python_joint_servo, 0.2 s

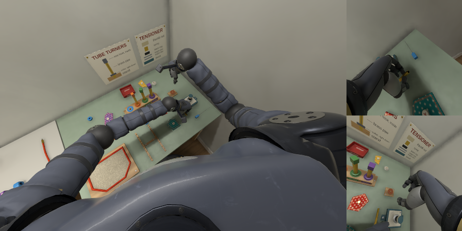R joints 28 25 -27 114 17 -94 33, 540 -175 1013, 0 0 -100, 100 0 0, 20, tips 15 23 124, 15 71 126, 6 43 74, -10 40 66, -22 39 59. L joints 45 -1 -86 74 44 -46 3, 400 -202 829, 0 0 -100, -26 96 0, 0, tips 17 -36 106, 19 -56 107, 6 -43 66, -10 -40 59, -21 -40 54. Torso joints 809. Base. Camera 108 -21 1499, 41 -14 -90, -33 -94 0
right.servo_j([0.481, 0.431, -0.469, 1.995, 0.297, -1.638, 0.580])
right.gripper.move(0.020)
right.move_thumb(0.015, 0.023, 0.124)
right.move_index(0.015, 0.071, 0.126)
right.move_middle(0.006, 0.043, 0.074)
right.move_ring(-0.010, 0.040, 0.066)
right.move_little(-0.022, 0.039, 0.059)
left.servo_j([0.785, -0.024, -1.499, 1.294, 0.760, -0.795, 0.052])
left.gripper.move(0.000)
left.move_thumb(0.017, -0.036, 0.106)
left.move_index(0.019, -0.056, 0.107)
left.move_middle(0.006, -0.043, 0.066)
left.move_ring(-0.010, -0.040, 0.059)
left.move_little(-0.021, -0.040, 0.054)
torso.move(0.809)
base.move(0.000, 0.000, 0.000)

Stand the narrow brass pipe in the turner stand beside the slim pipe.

right.move_thumb(0.016, 0.022, 0.124)
right.move_middle(0.006, 0.044, 0.074)
right.move_little(-0.021, 0.039, 0.059)
left.servo_j([0.804, -0.015, -1.486, 1.340, 0.764, -0.836, 0.071])
left.move_thumb(0.018, -0.038, 0.104)
left.move_index(0.019, -0.054, 0.106)
left.move_middle(0.006, -0.044, 0.065)
left.move_ring(-0.010, -0.041, 0.058)
left.move_little(-0.021, -0.040, 0.053)
base.move(0.000, 0.000, -0.001)
